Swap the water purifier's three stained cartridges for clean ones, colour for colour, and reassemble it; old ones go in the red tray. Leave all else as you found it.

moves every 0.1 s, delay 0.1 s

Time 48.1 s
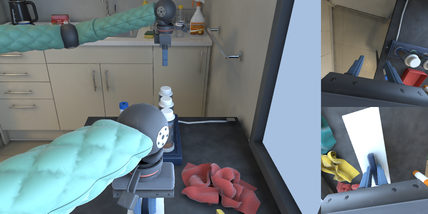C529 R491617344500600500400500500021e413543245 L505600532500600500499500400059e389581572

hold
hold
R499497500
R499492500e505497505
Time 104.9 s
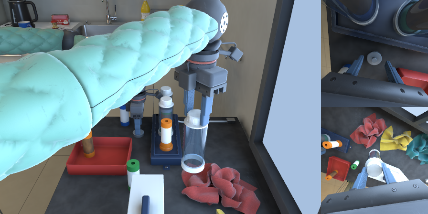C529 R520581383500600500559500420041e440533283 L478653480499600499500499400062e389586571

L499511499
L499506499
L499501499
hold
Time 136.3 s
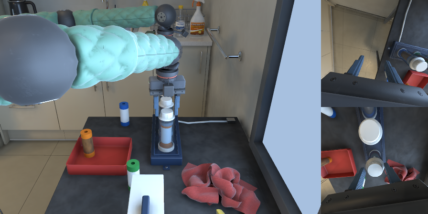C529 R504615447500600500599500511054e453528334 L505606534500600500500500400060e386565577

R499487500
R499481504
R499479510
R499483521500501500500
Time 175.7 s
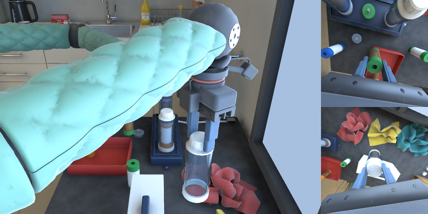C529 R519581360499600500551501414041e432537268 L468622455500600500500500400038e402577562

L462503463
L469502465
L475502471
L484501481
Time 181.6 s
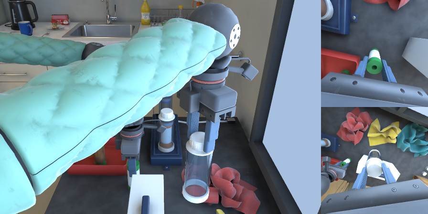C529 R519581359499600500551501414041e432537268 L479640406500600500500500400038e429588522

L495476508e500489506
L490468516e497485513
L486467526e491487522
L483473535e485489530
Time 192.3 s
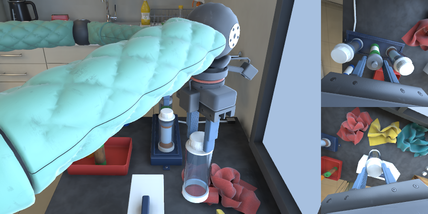C529 R519580360499600500551501414041e431537268 L505616470500600500499500400046e411572554

L499517500
L499509500
L498503500
L498500500
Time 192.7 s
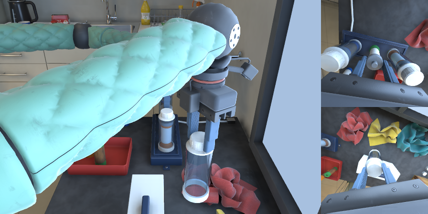C529 R519581360499600500551501414041e431537268 L505623470500600500499500400046e410575554

hold
hold
R498498506 L499499501500500500514
R497497514500499500500 L499498501
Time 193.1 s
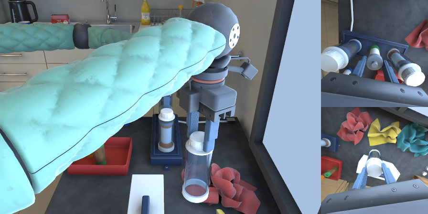C529 R519580360499600500551501414041e431537268 L505623470500600500499500400046e410575554

R496495526500498500500 L499493501
R494494536500498499500e517497528 L499484500
R493493544500497499500e519497533 L499473500
R492492549500496500500e521497539 L499464502
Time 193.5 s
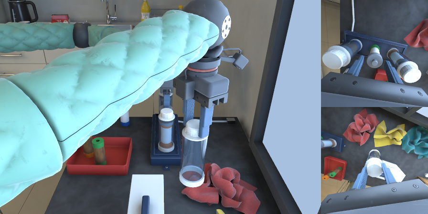C529 R517579372500600500554500416041e435536274 L505620470500600500499500400060e410574554

R491493551500496500500e522498543 L499467508
R492493550500496500500e519498541 L498477515
R492493550500496500500 L498485528
R492492551500496499500 L499492540
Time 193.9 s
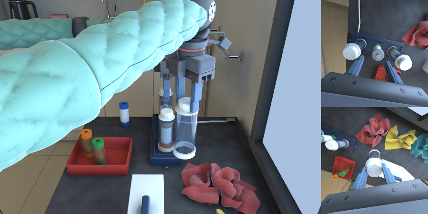C529 R515577395499600500559500419041e442533288 L505607475500600500499500400060e410568556

R492493550500497499500 L498498549e483498517
R492493550500497500500 L498498553
R492493550501496500500 L499497555
R493493549501496500500e512499548 L499498554
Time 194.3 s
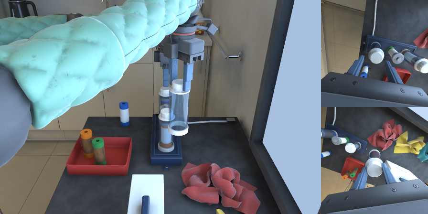C529 R512574417500600499563500422041e448531305 L505607497500600500499500400060e401567565

R493495549500496500500 L499498554
R492495548500496499500 L498498552
R492497549501496499500 L498498554
R492498549501497500500 L498497553e489499508
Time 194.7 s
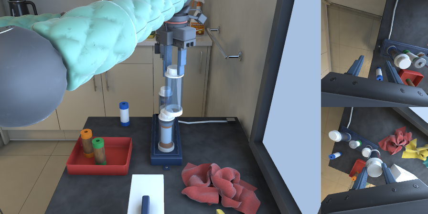C529 R509573440500600500568500427041e452529324 L505607521500600500499500400060e391566573

R492501548500497500500 L499497552e489498507
R492504547500496499500 L499497552e492500505
R493510541500496499500 L499498549e495500503
R495515533 L499498544
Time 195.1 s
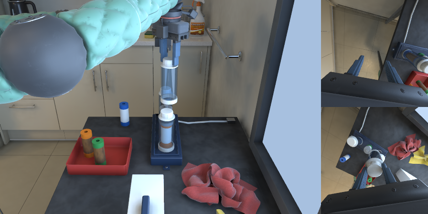C529 R506575461500600499572499430041e454529343 L505607545500600500499500400060e384565578

R497514520501499500500 L499497530
R497510509501499500500 L499497518
R498504502 L499497506
hold
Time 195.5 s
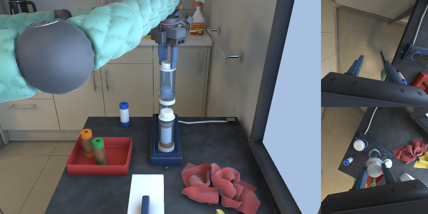C529 R505581470500600500573500432041e454533352 L505607558500600500499500400060e380564580

hold
L499498500
hold
R499498499
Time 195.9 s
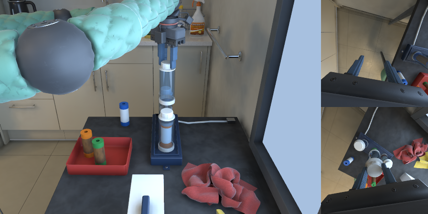C529 R505581470500600500573500432041e454533353 L505606558500600500499500400060e380564580

R499498498 L499497497
R499498497
R499498497 L499497497
R499498498
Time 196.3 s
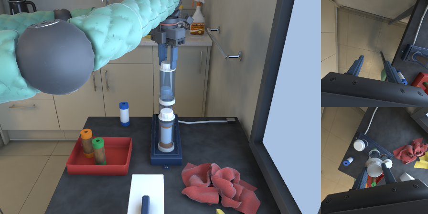C529 R505581470500600500573500432041e454533353 L505606557500600500499500400060e380564580

hold
hold
R498504499
R497511499
R498517499
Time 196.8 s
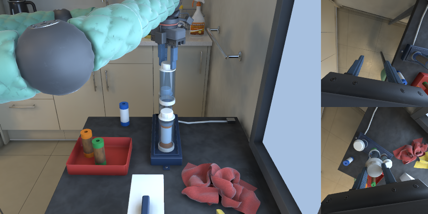C529 R505581470500600500573500432041e454534352 L505606557500600500499500400060e380564580

R498523499
R498531499 L499498499
R499536499
R499537499e502523510
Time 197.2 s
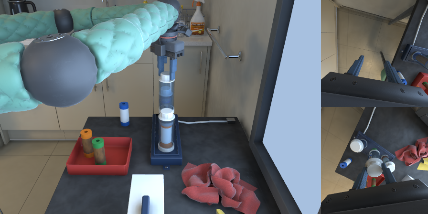C529 R505593470500600500573500432041e455539352 L505606557500600500499500400060e380564580

R498536498e502522511
R499527499
R499520499
R498512499
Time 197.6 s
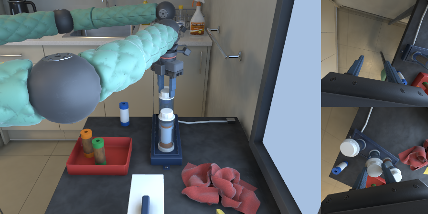C529 R505609470500600500573500432041e456547352 L505606557500600500499500400060e380564580

R498508499500504500500
R499503499500523500500
R499500499500543500500
R499500499500553500500
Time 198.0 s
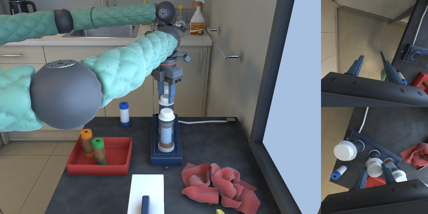C529 R505613470500600500562500422041e456549352 L505606557500600500499500400060e380564580

R499500499500555500500
R499500499500555500500
R499500499500555500500e499501510
R499500499500556500500
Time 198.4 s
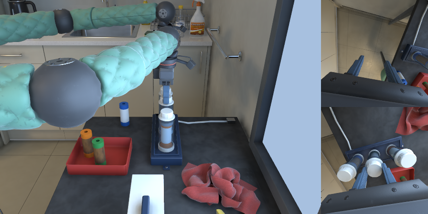C529 R505613470500600500486500401041e456548352 L505606557500600500499500400060e380564580

R499500499500555500500
R499500499500554500500
R499500499500554500500
R499500499500555500500
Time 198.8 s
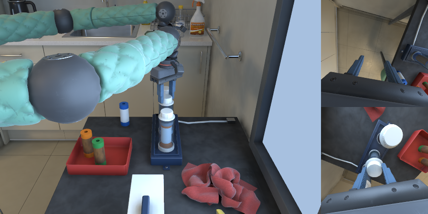C529 R505614470500600500417499444041e456546352 L505606557500600500499500400060e380564580

R499500499500556500500e499499511
R499500499500555500500
R499500499499555500500
R499500499499556500500
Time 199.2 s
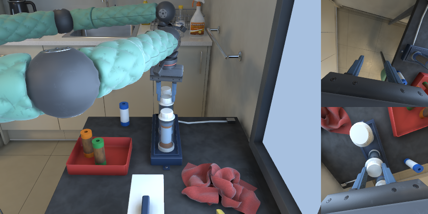C529 R505614470500600500401499514041e456543352 L505606557500600500499500400060e380564580

R499500499500554500500
R499500499500556500500
R499500499500555500500
R499500499500554500500
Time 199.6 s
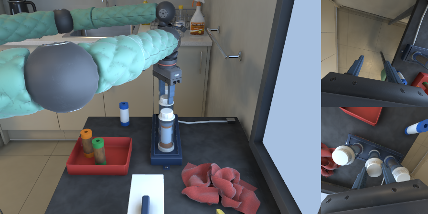C529 R505614470500600500454500589041e455541353 L505606557500600500499500400060e380564580

R499500499499554500500e498497513
R499500499499554500500
R499500499499554500500
R499500499499554500500
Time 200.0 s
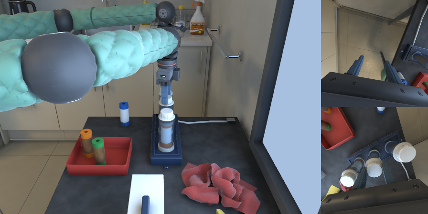C529 R505614470500600500534500594041e455537354 L505606557500600500499500400060e380564580

R499500499499556500500
R499500499499555500500
R499500499499551500510
R499500499500532500500
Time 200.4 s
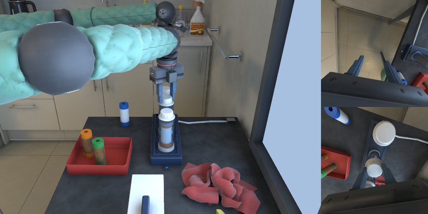C529 R505614470500600500588500548041e454534355 L505606557500600500499500400060e380564580

hold
hold
R499497498500496500500
R499497498500477500500
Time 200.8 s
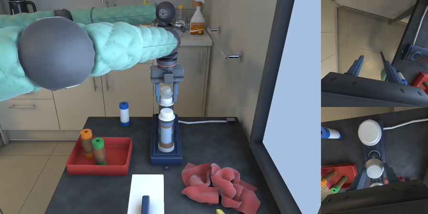C529 R505615470500600500599500511051e454532355 L505606557500600500499500400060e380564580

R499498498500456500500
R499499499500447500500
R499499499500445500500
R499498499500445500500
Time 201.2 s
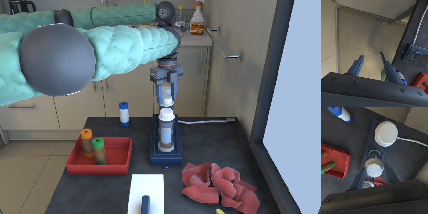C529 R505614470500600500579500561051e454535354 L505606557500600500499500400060e380564580

R499498498500445500500
R498498499500446500500e501513510
R499498499500445500500
R499498499500446500500
